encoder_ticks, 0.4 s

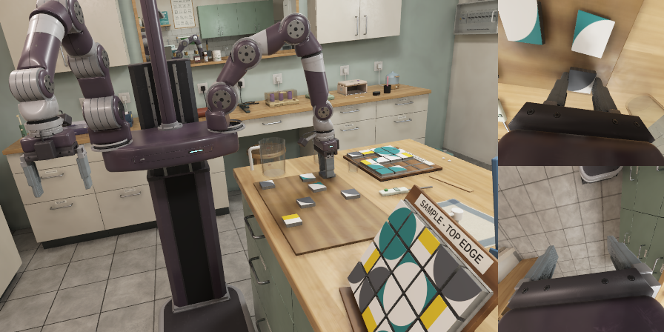R joints 9 9 22 98 0 51 -9, 424 -243 232, 0 0 -100, 0 100 0, 94. L joints 76 35 22 112 -5 8 18, 139 518 28, 0 5 -100, -100 2 0, 45. Torso joints 781. Base. Camera 1226 29 515, -92 18 -35, 22 97 -9
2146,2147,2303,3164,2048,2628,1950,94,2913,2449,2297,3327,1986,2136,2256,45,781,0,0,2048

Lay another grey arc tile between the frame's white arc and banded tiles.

2145,2148,2302,3163,2048,2628,1951,94,2885,2445,2265,3297,2004,2202,2265,39,781,0,0,2048
